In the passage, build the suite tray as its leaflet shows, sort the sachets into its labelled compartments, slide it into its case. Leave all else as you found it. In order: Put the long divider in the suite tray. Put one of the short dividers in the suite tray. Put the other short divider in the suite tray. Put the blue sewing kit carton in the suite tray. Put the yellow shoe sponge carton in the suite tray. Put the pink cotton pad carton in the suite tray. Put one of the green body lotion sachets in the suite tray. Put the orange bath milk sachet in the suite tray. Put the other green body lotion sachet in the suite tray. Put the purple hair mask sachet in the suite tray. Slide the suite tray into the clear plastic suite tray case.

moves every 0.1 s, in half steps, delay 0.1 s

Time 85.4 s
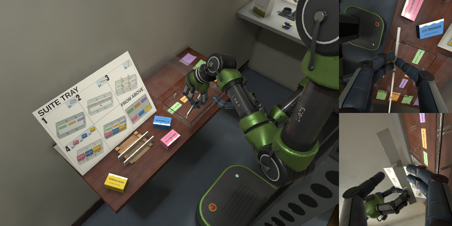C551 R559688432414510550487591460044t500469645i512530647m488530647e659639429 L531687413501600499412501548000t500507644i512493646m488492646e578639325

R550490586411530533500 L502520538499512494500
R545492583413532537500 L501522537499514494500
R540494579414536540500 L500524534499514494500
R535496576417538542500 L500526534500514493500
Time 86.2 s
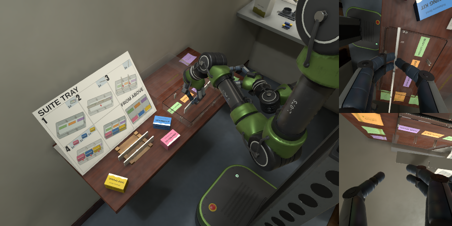C551 R571687458428528563438513423044t500469645i512530647m488530647e674635429 L531695424508600497421508560000t500507644i512493646m488492646e574640335

R512504562432548555500 L500532522501512496500
R506504561435550557500 L501530516501510496500
R503504558437550558500 L500526510501508496500
R497504557439550560500
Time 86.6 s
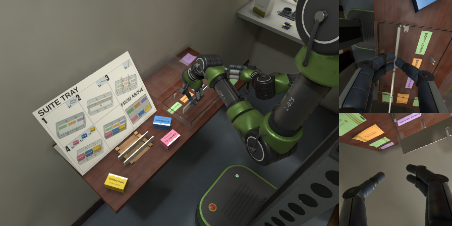C551 R573688468436531571423466446044t500469645i512530647m488530647e675635423 L531700427510599496425510565000t500507644i512493646m488492646e572640338

R491502555440550561500 L500508503501504498500
R488502552441550564500
R483500552442550565500 L501500498
R480496549442550565500
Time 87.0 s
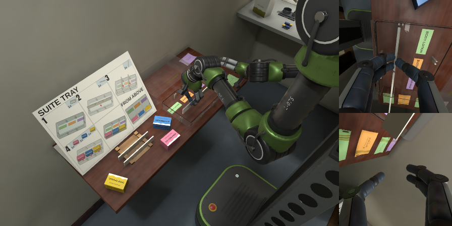C551 R571689477445535576431429483044t500469645i512530647m488530647e672636417 L531701428511599496426511566000t500507644i512493646m488492646e572640339

R478494548444550566500
R477490547446548567500
R475486546445548569500
R475482543445548569500
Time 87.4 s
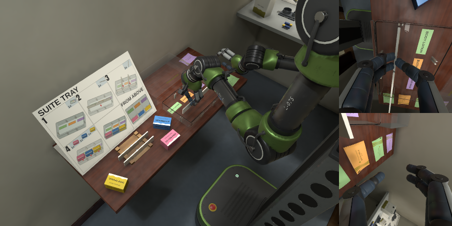C551 R567689484453540578462410523044t500469645i512530647m488530647e666637413 L531701428511599496426511566000t500507644i512493646m488492646e572640339

R477478540445548569500
R479474537445546569500
R484472533445546569500
R489468529445546569500
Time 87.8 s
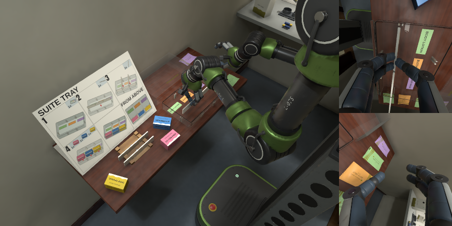C551 R564685491457547577505416554044t500469645i512530647m488530647e662638411 L531701428511599496426511566000t500507644i512493646m488492646e572640339

R494466525443546567500
R502462521441546566500
R512460518440546565500
R520458514441544564500
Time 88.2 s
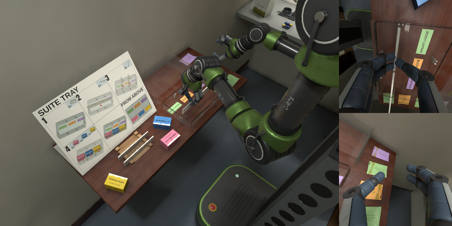C551 R564680494458555572547446570044t500469645i512530647m488530647e660638409 L531701428511599496426511566000t500507644i512493646m488492646e572640339

R528460510440544561500
R532464503447538555500
R533468499453534546500
R527476497467524533500
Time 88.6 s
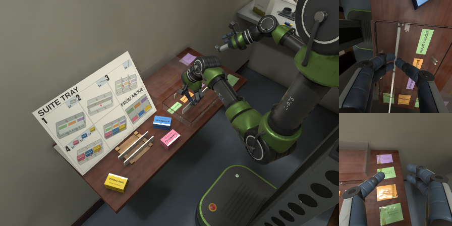C551 R568675495454563563573486567044t500469645i512530647m488530647e659637404 L531701428511599496426511566000t500507644i512493646m488492646e572640339

R519482497477516523500
hold
hold
hold
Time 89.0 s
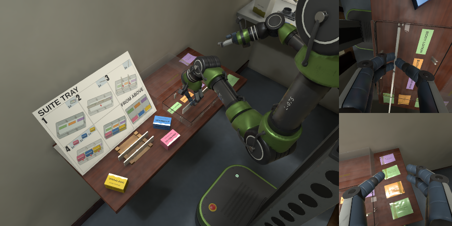C551 R570673495453565560578500562044t500469645i512530647m488530647e659637401 L531701428511599496426511566000t500507644i512493646m488492646e572640339

Lt500476486m500524487
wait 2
R501498498 L500500497
L498504496500498500500
L496508495
L496512495
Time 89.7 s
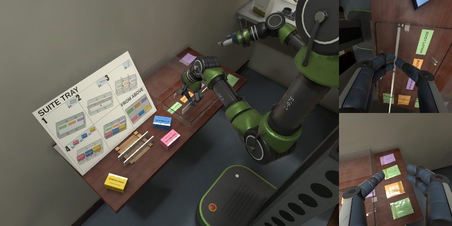C551 R570673495452564560578500562044t500469645i512530647m488530647e659637401 L530702427511599496425511566000t500507644i512493646m488492646e572640339

L496514495
L497512493
L497512493
L497512493
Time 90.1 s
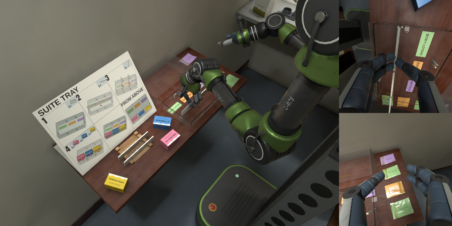C551 R570673495452564560578500562044t500469645i512530647m488530647e659637401 L530704427511599496425511566000t500507644i512493646m488492646e572640339

L499514494
L500514497499500502500
L501514498
L503514500498500503500
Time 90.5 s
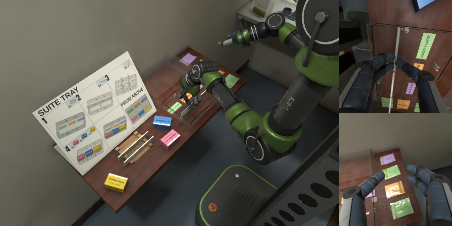C551 R570673495452564560578500562044t500469645i512530647m488530647e659637401 L529706426511599496425511566000t500507644i512493646m488492646e572640339

L503514500497500505500
L504514501497500505500
L504514501497500505500
L504516501
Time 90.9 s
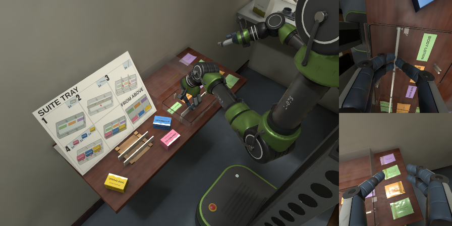C551 R570673495453564560578500562044t500469645i512530647m488530647e659637401 L530709427508599494425510565000t500507644i512493646m488492646e572640340

L503516500
L501516498
L501514498
L501514498500500500500
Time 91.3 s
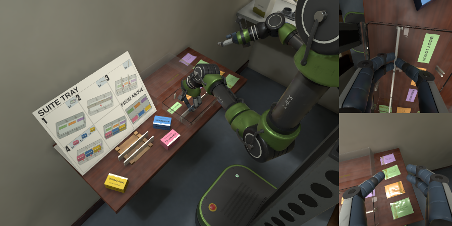C551 R570673495452564560578500562044t500469645i512530647m488530647e659637401 L530711427507600493425510565000t500507644i512493646m488492646e572640340

L501514498
L501514498
L501514498
L501514498
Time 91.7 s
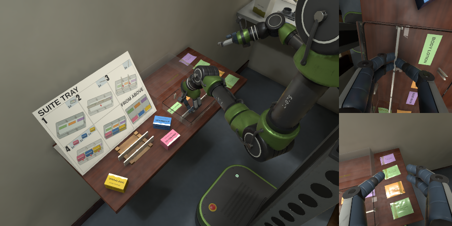C551 R570673495453564560578500562044t500469645i512530647m488530647e659637401 L530714427507599493425510565000t500507644i512493646m488492646e571640341

L501512498
L501498498
hold
hold
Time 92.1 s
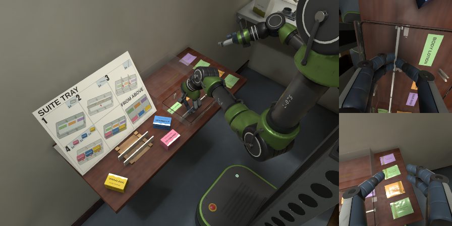C551 R570673495452564560578500562044t500469645i512530647m488530647e659637401 L530714427507600493425510565000t500507644i512493646m488492646e571640341

hold
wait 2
Lt500478488
L501500498t500489495i500511495m500512495
L501502498t500500499i500500501m500500501
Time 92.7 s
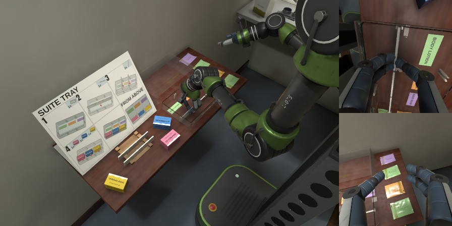C551 R570673495452564560578500562044t500469645i512530647m488530647e659637401 L530714427507599493425510565000t500507645i512493646m488493646e571640341

Lt500501500i500498500m500498500
Lt500502500i500497500m500497500
Lt500503500i500496499m500496499
L501498498t500508500i500493499m500493499
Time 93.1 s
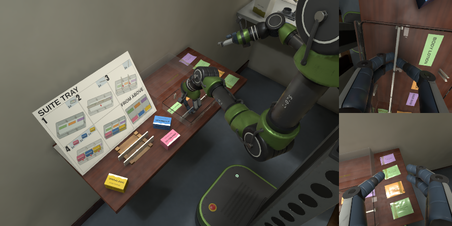C551 R570673495452564560578500562044t500469645i512530647m488530647e659637401 L530714427507599493425510565003t500510645i512490647m488490647e571640341

L501474498t500508500i500494500m500494500
L500452497501496498500t500506500
L493440493506478495500
L483444486514454490500
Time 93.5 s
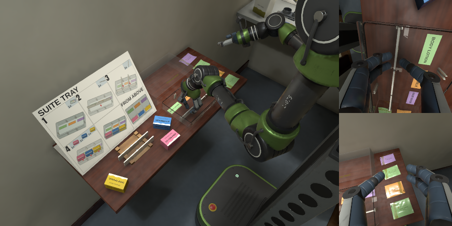C551 R570673495452564560578500562044t500469645i512530647m488530647e659637401 L530711427508599494424510565016t500518645i512484646m488484646e572640340

L475452480522432486500
L470460477527420482500t500500501
L470466474531414480500
L472474473532412479500
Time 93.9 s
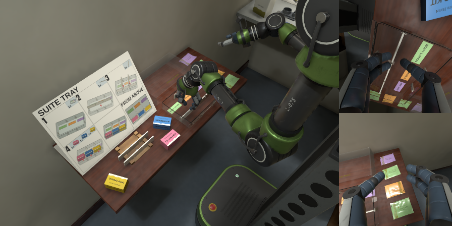C551 R570673495452564560578500562044t500469645i512530647m488530647e659637401 L526703424515598509407511536017t500518645i512484646m488484647e574640336

L477480477536412476500
L479486481539412476500
L481490482542414475500
L483492483542414475500
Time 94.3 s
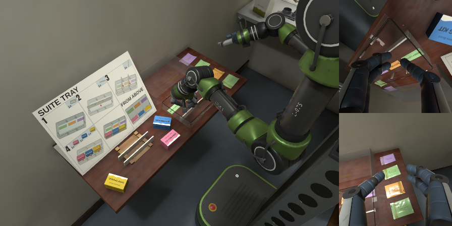C551 R570673495452564560578500562044t500469645i512530647m488530647e659637401 L522700422517592536402521493017t500518646i512484646m488484647e578639330

L481492485543414474500
L481492485544416472500
L479492485545416471500
L477492484547416472500
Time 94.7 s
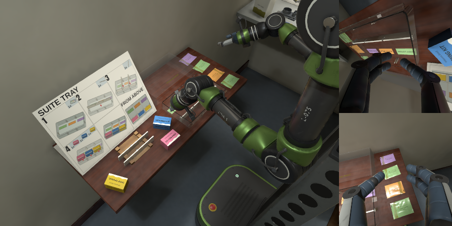C551 R570673495452564560578500562044t500469645i512530647m488530647e659637401 L519699420507578562419540458017t500518646i512484646m488484647e583638325

L473492483547416472500
L471492479544416472500
L467492477545416471500
L464492475545416471500
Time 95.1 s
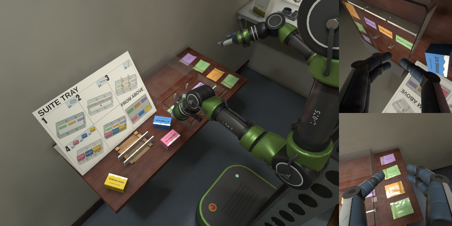C551 R570673495452564560578500562044t500469645i512530647m488530647e659637401 L514697418485562577451563440017t500518646i512484646m488484647e588637321

L461494472545416471500
L461494472541420473500
L472496478529442479500
L483496486518466488500
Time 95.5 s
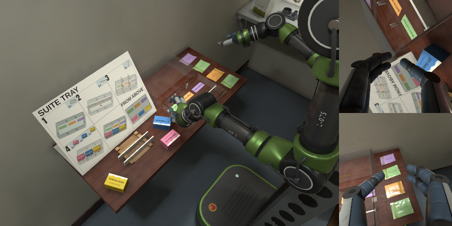C551 R570673495452564560578500562044t500469645i512530647m488530647e659637401 L508696414459547578489582444017t500518646i512484646m488484647e590636319

L493498493
hold
hold
hold
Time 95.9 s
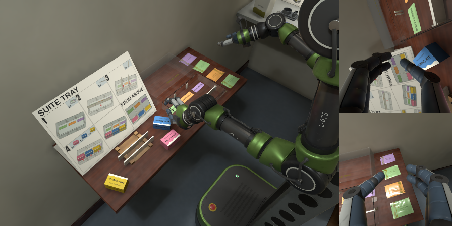C551 R570673495452564560578500562044t500469645i512530647m488530647e659637401 L506696413453545576497585448017t500518646i512484646m488484647e591636319

L486498488511474491500
L472498478525450481500
L460498467536428474500
L454498461539418471500
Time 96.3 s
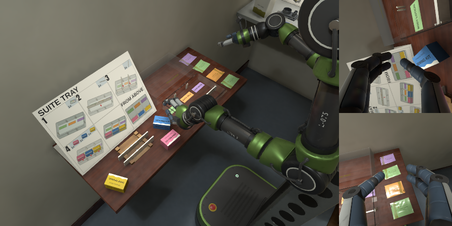C551 R570673495452564560578500562044t500469645i512530647m488530647e659637401 L503695411444542571509589454017t500518646i512484646m488484647e591636319

L453500460541416470500
L453502460541414470500
L453502460541414470500
L455504459541414470500
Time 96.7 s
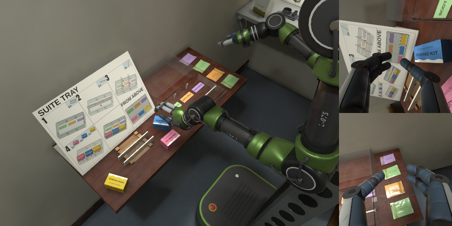C551 R570673495452564560578500562044t500469645i512530647m488530647e659637401 L495695405423540549538591485017t500518646i512484646m488484647e590636321

L457506460541414470500
L460506460538414470500
L462506464538414470500
L465506466538414470500
